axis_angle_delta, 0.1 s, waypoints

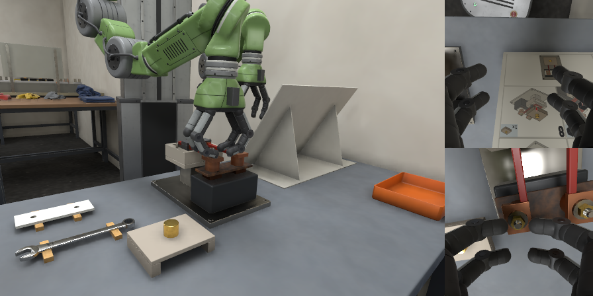R 490 -28 123, 0 0 -100, -6 100 0, 19, tips 19 -18 130, 18 18 131, -18 17 130, -18 -17 131. L 250 190 168, 0 -1 -100, -20 98 0, 72, tips 18 44 146, 18 -44 147, -18 -44 147, -18 44 147. Base. Camera 948 -262 271, -86 45 -25, 46 89 5

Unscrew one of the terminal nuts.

right position: -0.3 -1.0 -0.1; rotation: 0.00 0.00 -1.00 29.0; gripper: 2.0; thumb: 0.0 0.1 0.0; index: 0.0 0.0 0.0; middle: 0.0 0.0 0.0; ring: 0.0 0.0 0.0
left position: 0.0 0.0 0.0; rotation: 0.12 -0.10 -0.99 0.5; gripper: 7.3; thumb: 0.0 -0.1 0.0; index: 0.0 0.0 0.0; middle: 0.0 0.0 0.0; ring: 0.0 0.0 0.0
base: 0.1 0.0 0.0
